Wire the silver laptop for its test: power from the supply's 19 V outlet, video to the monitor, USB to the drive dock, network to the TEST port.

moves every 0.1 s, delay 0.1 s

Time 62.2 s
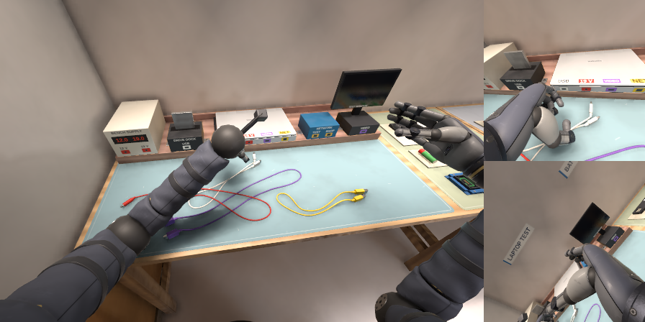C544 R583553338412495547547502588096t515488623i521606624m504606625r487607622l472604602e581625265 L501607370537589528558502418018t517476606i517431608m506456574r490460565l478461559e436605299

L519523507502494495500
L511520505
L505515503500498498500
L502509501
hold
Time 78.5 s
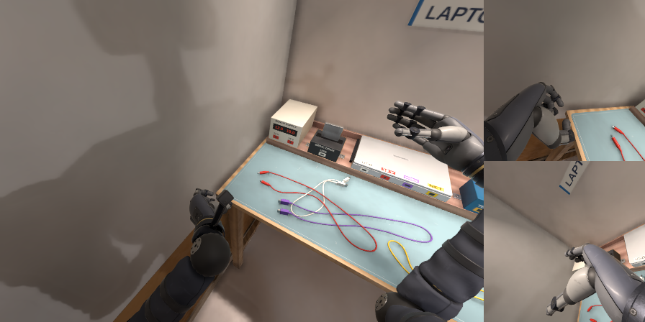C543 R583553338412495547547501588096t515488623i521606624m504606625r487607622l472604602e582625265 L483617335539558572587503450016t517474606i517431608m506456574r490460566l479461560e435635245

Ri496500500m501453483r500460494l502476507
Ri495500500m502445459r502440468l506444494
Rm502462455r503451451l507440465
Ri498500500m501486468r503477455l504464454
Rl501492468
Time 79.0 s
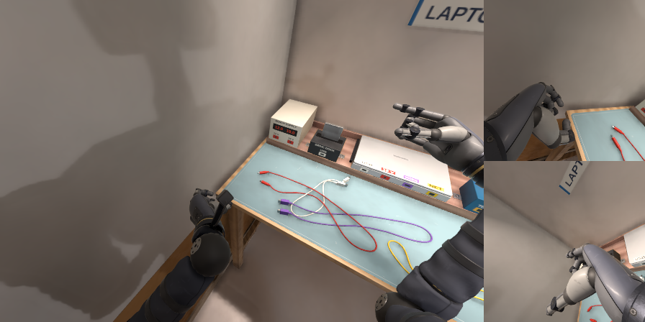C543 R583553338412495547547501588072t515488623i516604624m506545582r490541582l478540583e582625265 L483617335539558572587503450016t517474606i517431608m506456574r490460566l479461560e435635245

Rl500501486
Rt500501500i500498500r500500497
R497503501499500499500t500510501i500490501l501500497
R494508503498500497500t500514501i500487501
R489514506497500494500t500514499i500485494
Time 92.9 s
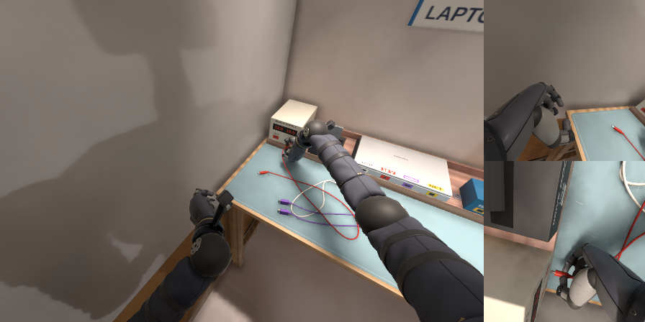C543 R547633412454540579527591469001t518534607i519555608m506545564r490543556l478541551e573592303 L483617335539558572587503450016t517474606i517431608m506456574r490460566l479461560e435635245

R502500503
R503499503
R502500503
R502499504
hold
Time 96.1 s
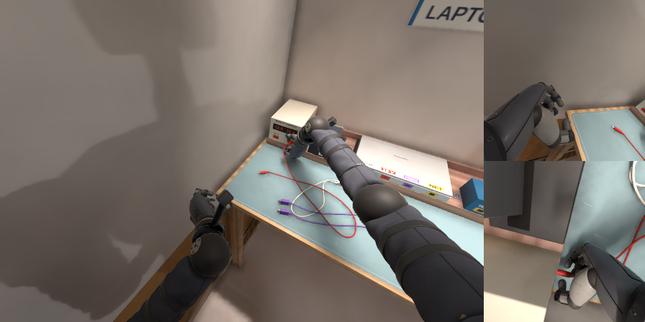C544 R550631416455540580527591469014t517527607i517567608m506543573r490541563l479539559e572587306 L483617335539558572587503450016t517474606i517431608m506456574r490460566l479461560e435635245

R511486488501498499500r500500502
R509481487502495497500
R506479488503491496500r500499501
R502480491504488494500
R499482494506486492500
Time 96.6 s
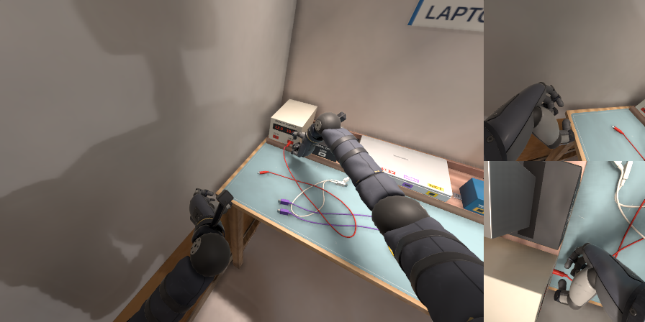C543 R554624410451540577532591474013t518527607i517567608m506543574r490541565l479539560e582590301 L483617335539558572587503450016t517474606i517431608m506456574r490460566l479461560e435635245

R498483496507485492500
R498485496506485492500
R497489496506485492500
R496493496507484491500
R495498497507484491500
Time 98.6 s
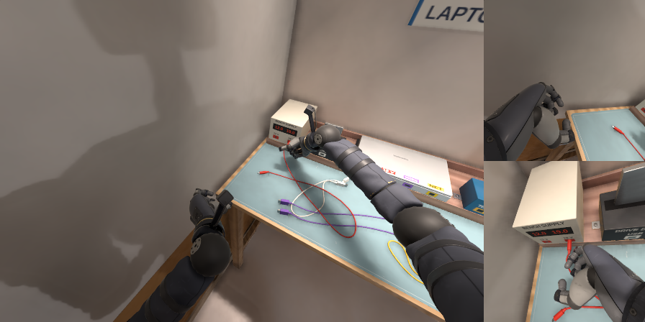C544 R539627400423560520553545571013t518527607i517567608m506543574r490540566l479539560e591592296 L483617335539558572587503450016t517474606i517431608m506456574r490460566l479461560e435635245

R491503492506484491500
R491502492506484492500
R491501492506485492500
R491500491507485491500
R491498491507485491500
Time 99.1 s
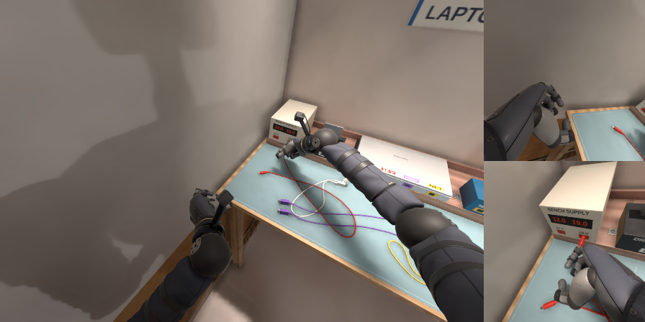C544 R535629395429570506536528589013t518527607i517567608m506543574r490540566l479539560e592592296 L483617335539558572587503450016t517474606i517431608m506456574r490460566l479461560e435635245

R491498490506484492500
R491499490506484492500
R491500490507485492500
R492502490507485491500
R492504490506485492500
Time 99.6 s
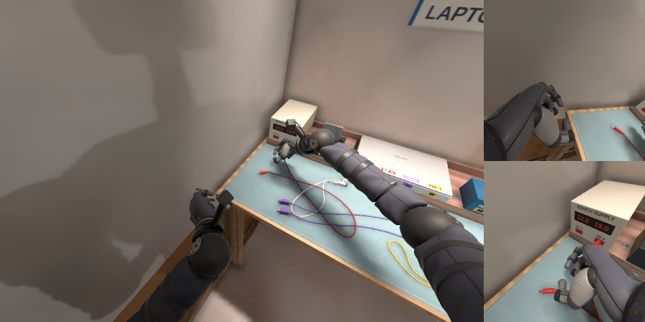C544 R531629390441581497512512598013t518527607i517567608m506543574r490540566l479539560e594591295 L483617335539558572587503450016t517474606i517431608m506456574r490460566l479461560e435635245

R492507491505486493500
R492509493505488493500
R493511495504490494500
R494512496503492496500
R496512497502494497500
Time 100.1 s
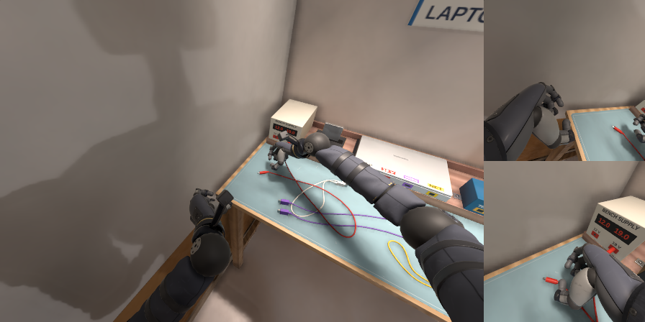C543 R527633386454588493489502599013t518527607i517567608m506543574r490540566l479539560e593591296 L483617335539558572587503450016t517474606i517431608m506456574r490460566l479461560e435635245

R498510499502496498500
hold
hold
hold
hold
R497503499
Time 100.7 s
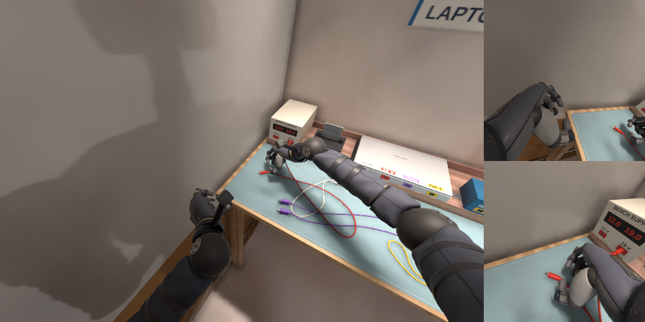C543 R526637385457590492483500599013t518527607i517567608m506543574r490540566l479539560e592592296 L483617335539558572587503450016t517474606i517431608m506456574r490460566l479461560e435635245

R494507498
R492512497
R492514497500499500500
R494515498
R497513499
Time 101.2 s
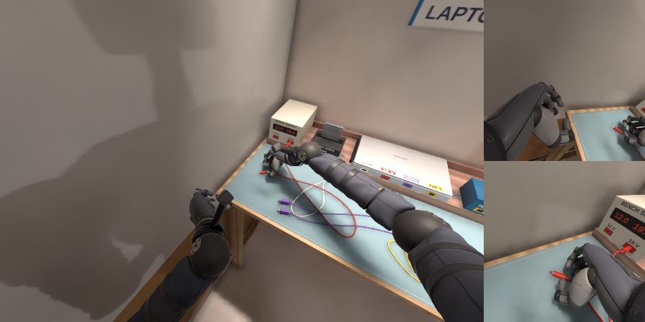C543 R523641384457590492482500598013t518527607i517567608m506543574r490540566l479539560e590594295 L483617335539558572587503450016t517474606i517431608m506456574r490460566l479461560e435635245

R498509499
R499506500
hold
R501502500
hold
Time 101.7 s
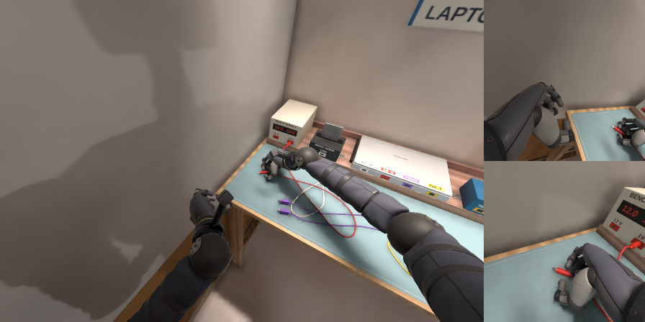C543 R522646384457590492482500598013t518527606i517566608m506543574r490540566l479539560e589596295 L483617335539558572587503450016t517474606i517431608m506456574r490460566l479461560e435635245

hold
Rt500505500i501495500
hold
Ri500495500
Rt499503500i500495500
Ri500495500
Rt499502500i500495500
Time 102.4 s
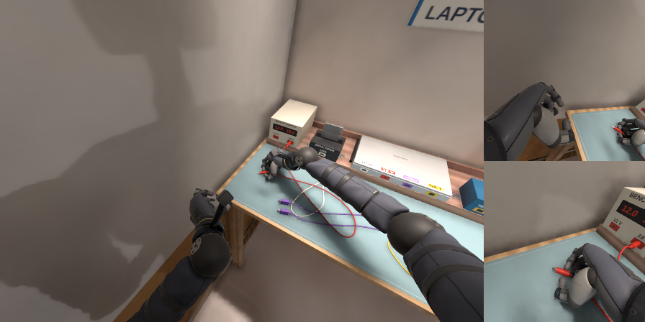C543 R522646384457590492482500598006t518531607i518561608m506543574r490540566l479539560e589596295 L483617335539558572587503450016t517474606i517431608m506456574r490460566l479461560e435635245

Rt500503500i501495500
Rt500504500i501495500
Rt500504500i500501500
Rt499502498i500497498
Rt500506496i501494496m500500497r500500497l501500498
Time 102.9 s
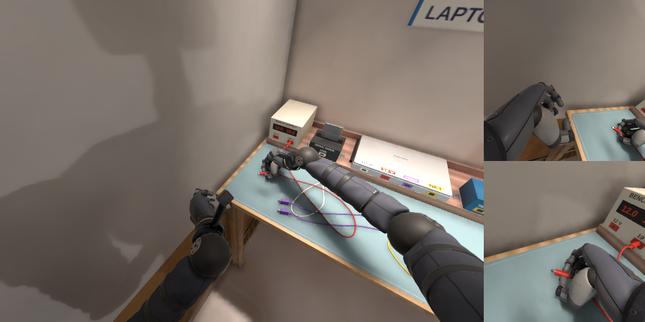C543 R522646384457590492482500598001t518533607i519556608m506543574r490540566l479539560e589596295 L483617335539558572587503450016t517474606i517431608m506456574r490460566l479461560e435635245

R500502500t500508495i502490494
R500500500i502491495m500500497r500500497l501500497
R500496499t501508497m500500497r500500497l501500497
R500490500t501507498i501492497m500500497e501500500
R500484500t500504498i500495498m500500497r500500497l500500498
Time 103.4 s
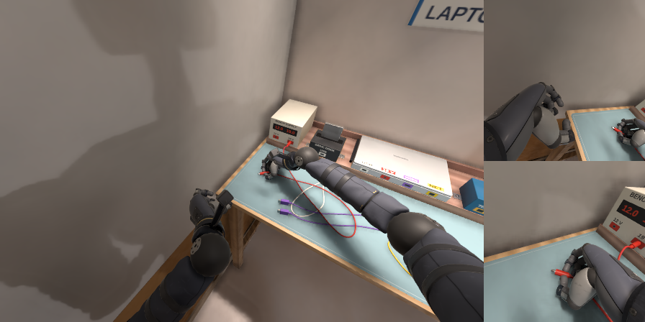C543 R522646384457590492482500598000t518535606i519555607m506543570r490540562l479539556e589596295 L483617335539558572587503450016t517474606i517431608m506456574r490460566l479461560e435635245

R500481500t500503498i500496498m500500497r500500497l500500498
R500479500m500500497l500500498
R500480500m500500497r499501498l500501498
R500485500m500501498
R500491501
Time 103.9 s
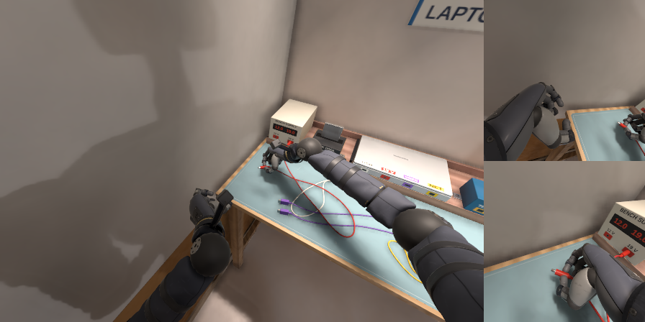C543 R522636384457590492482500598000t518535606i519555608m507544565r490540558l479539553e591593296 L483616335539558572587503450016t517474606i517431608m506456574r490460566l479461560e435635245

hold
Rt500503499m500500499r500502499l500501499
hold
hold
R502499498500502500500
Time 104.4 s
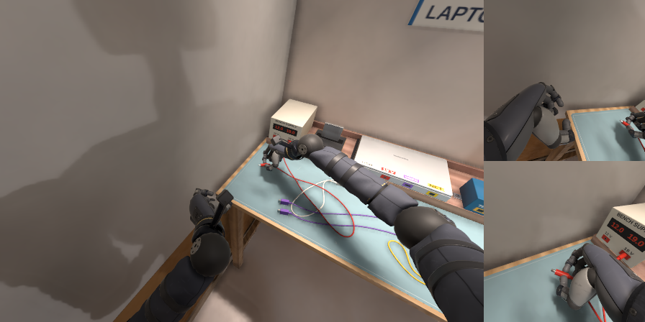C544 R522634384457590492482500598000t518534606i519555608m507544564r490542557l478541552e591592296 L483616335539558572587503450016t517474606i517431608m506456574r490460566l479461560e435635245

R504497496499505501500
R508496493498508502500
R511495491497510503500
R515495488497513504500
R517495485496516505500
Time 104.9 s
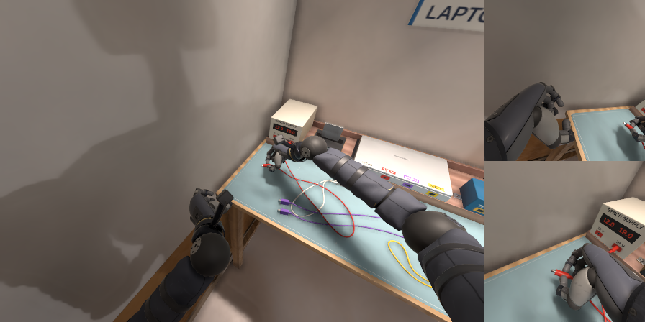C544 R525632381454589495493502600000t518534606i519555608m507544563r490542557l478541552e596592293 L483617335539558572587503450016t517474606i517431608m506456574r490460566l479461560e435635245

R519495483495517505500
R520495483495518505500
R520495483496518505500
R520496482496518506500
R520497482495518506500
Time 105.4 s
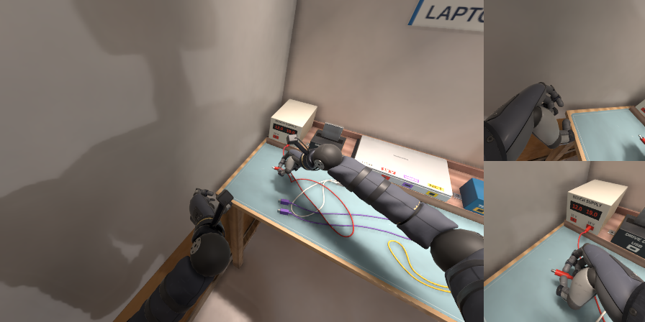C543 R535629373446584504524510597000t518534606i519555608m507544563r490542557l478541552e606595284 L483616335539558572587503450016t517474606i517431608m506456574r490460566l479461560e435635245

R520497482495518505500
R520497482495517505500t501504498
R521497482495517506500
R522498482495518505500t501503499e511503482
R523498483495518505500
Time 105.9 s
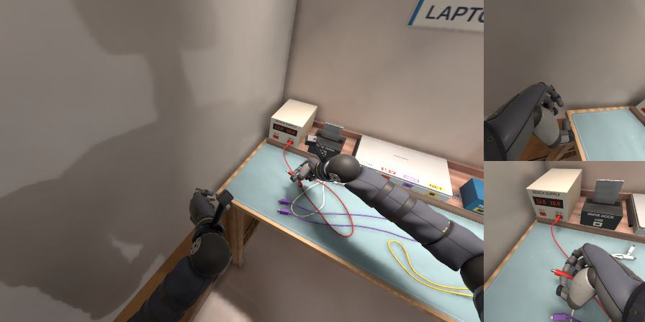C544 R546627364441579516552522583000t518534606i519555608m507544563r490542557l478541552e614596274 L483617335539558572587503450016t517474606i517431608m506456574r490460566l479461560e435635245

R524499484495518505500t500504498
R524499486496518505500t500503499m500501500l500501500
R526499486496517505500
R528500487495517505500
R529500488495518506500
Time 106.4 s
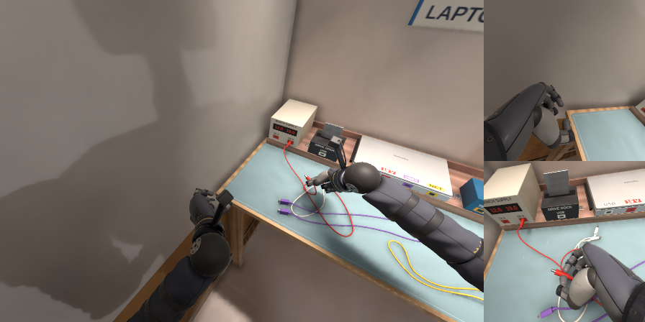C544 R559626356441575530573534559001t518534606i519555608m507545563r490542557l478542552e620595265 L483617335539558572587503450016t517474606i517431608m506456574r490460566l479461560e435635245

R529500489495518506500
R531500491495518505500
R533501492495518505500
R534502493496518505500
R536502494496518505500
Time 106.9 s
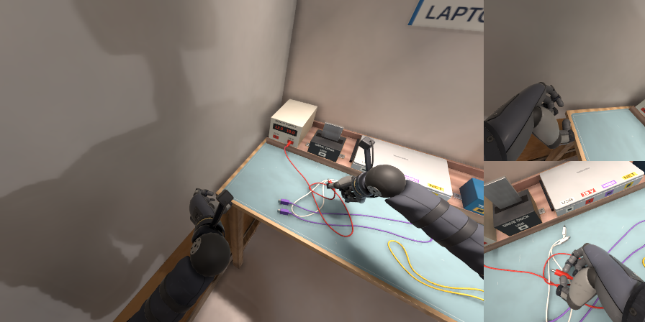C543 R575627351445572543584546529001t518534606i519555608m507545563r490542557l478542552e625591257 L483617335539558572587503450016t517474606i517431608m506456574r490460566l479461560e435635245

R538502495495517505500
R538503496495517505500
R539503497495518505500
R539503498495518505500
R538504499496518505500
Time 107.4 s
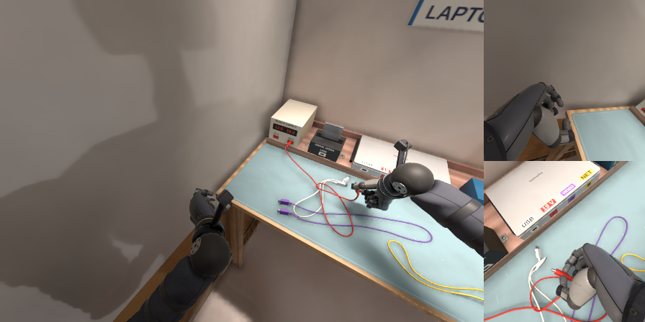C543 R596628349454571553583556497001t518534606i519555608m507545563r490542557l478542552e630586252 L483616335539558572587503450016t517474606i517431608m506456574r490460566l479461560e435635245

R537504500496517504500e501499497
R534505501496516504500e499502500
R530505502496515504500
R525507506497513504500
R520508510497511503500
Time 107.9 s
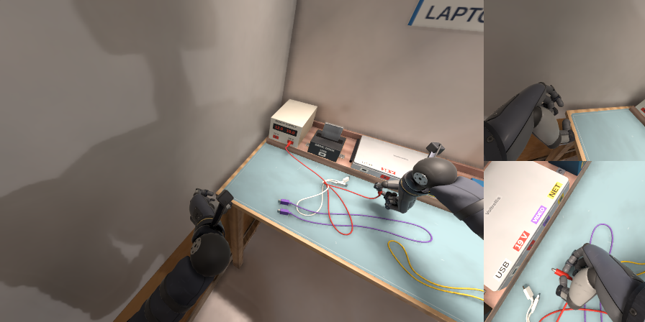C543 R615631350466572560572561468001t518534606i519555608m507545563r490542557l478542552e630586251 L483617335539558572587503450016t517474606i517431608m506456574r490460566l479461560e435635245

R515509513498508502500
R511508515499506501500
R508506513499504500500
R505503509
R503501504
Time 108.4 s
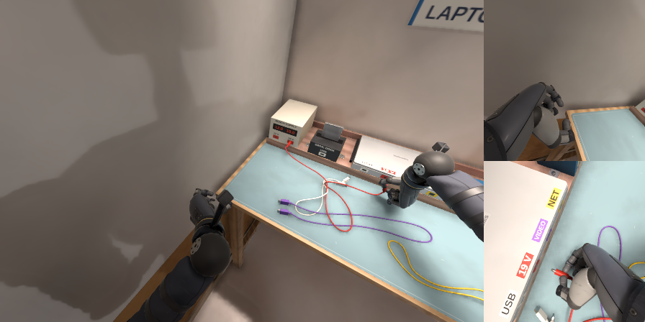C544 R623635356472573562565562456001t518534606i519555608m507545563r490542557l478542552e626589258 L483617335539558572587503450016t517474606i517431608m506456574r490460566l479461560e435635245

hold
R500499500
hold
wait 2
R500499502500499501500
R501499505500498501500
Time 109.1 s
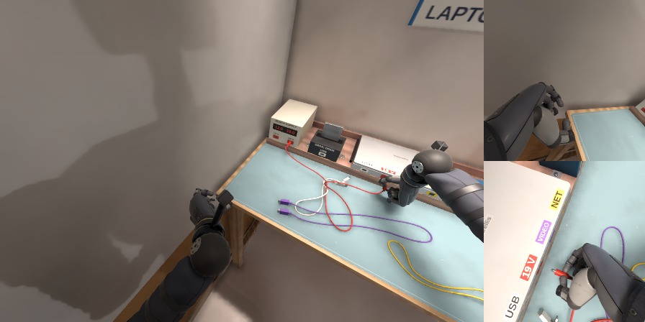C544 R624635358472573562565562456001t518534606i519555608m507545563r490542557l478542552e626589259 L483617335539558572587503450016t517474606i517431608m506456574r490460566l479461560e435635245

R502499507499497501500
R503499508499497501500
R504499508
R503500505500499500500
hold
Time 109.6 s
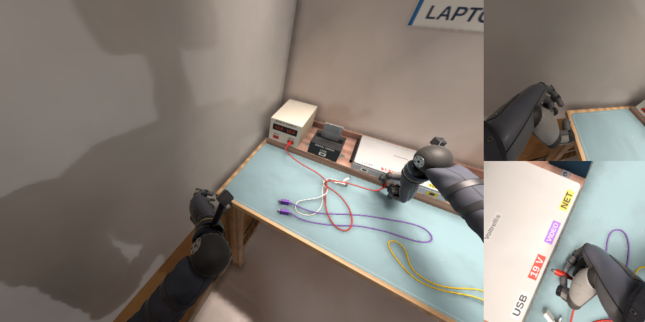C544 R625635361468573560565563458001t518534606i519555608m507545563r490542557l478542552e624589263 L483617335539558572587503450016t517474606i517431608m506456574r490460566l479461560e435635245

hold
R500500500
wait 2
R500500501501501499500
hold
R501500502501500499500
